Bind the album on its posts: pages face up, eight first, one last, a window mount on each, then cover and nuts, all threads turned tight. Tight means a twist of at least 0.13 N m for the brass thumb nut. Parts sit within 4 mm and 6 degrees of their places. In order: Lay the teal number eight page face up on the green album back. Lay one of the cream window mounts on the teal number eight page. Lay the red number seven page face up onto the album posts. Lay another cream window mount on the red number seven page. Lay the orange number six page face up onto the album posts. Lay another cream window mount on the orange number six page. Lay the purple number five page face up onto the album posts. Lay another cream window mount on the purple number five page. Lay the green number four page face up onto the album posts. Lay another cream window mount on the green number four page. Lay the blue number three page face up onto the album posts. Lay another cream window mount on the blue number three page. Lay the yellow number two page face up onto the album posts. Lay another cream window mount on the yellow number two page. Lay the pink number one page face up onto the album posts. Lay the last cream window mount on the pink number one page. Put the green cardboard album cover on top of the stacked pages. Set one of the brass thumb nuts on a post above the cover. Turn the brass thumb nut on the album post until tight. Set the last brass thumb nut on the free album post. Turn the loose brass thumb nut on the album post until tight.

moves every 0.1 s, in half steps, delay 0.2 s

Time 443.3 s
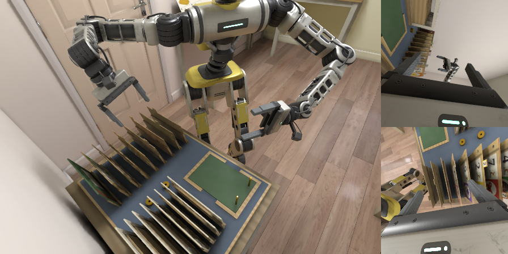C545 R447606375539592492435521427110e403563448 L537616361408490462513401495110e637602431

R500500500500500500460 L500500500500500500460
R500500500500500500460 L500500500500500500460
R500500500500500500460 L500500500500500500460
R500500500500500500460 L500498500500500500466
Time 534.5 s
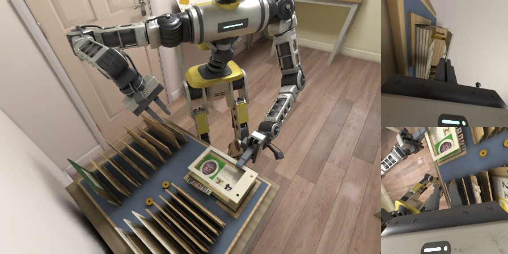C545 R469609371542591503433533434023e404562427 L529642341434497425502400502003e606631440

R462546545490490512500
R480534527494494507500 L500500500
R494520511497498503500
hold
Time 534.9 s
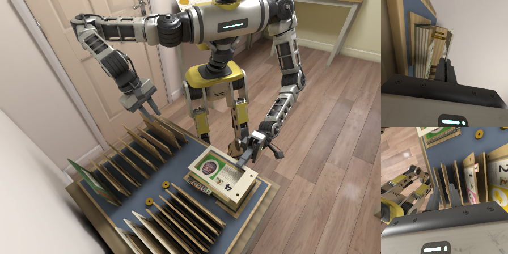C545 R461619381534594498435522427023e403559442 L529642341434497425502400502003e607631440

hold
R500500500
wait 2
R502508499 L500502500
R506518500 L500504500
R513534499 L500508500501500497500
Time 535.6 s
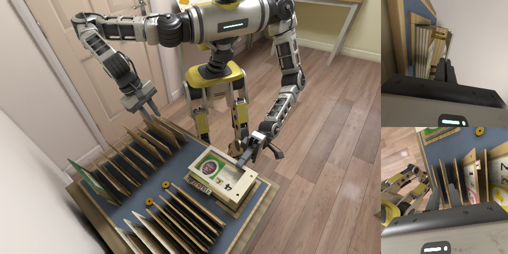C545 R461620381533594498435521427023e403559442 L529642341434497425502400502003e606631440

R517544500 L500512500
R517548500 L500514500501500497500
R515544499 L499512503502500499500
R510532498 L501510502502500499500
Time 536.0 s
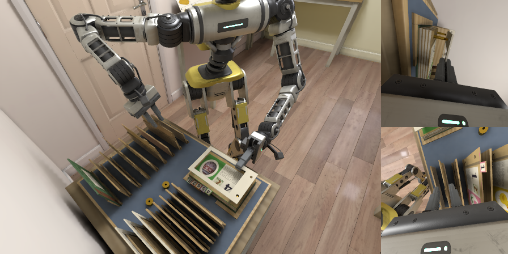C545 R464629381533594498435521427023e403559438 L529645341434499425501400501003e606631440

R506518500500500500500 L500506500502500499500
R503508501
L500500500
R500500500 L500500500
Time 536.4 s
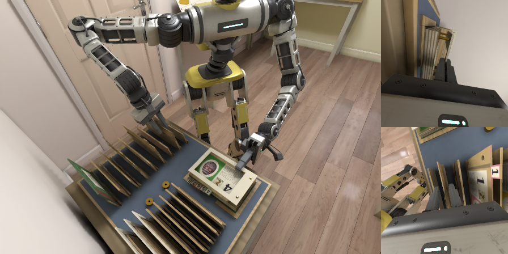C545 R466634381533594498435521427023e403560435 L529646341434500425500400500003e606631440

R500500500500500500476
hold
hold
hold
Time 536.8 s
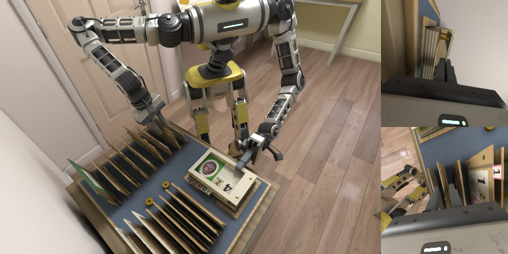C545 R466634381533594498435521427001e403560435 L529646341434500425500400500003e606631440

hold
hold
R502490495 L500504500503500497500
R505476490 L500506500507500495510
R508456482 L500506500506500493508
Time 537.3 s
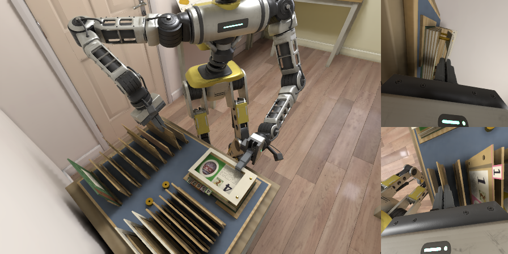C545 R466633381533594498435521427002e403560435 L529646341434501425499400499003e606631440

R510438475 L502508499504500494500
R513420467 L500506500503500497500
R517410461
R517406461
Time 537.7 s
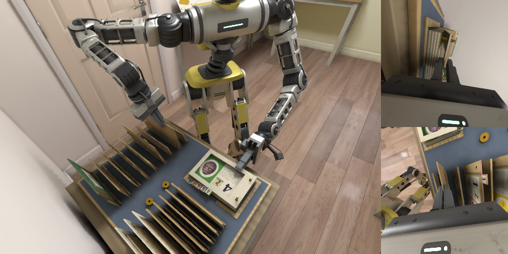C545 R468620376533594498435521427002e403561432 L529648341434506425496400496011e608630439

R517406461
R520412462501500497500
R522424464504502494500 L501500502
R527450464507504491500 L501500508
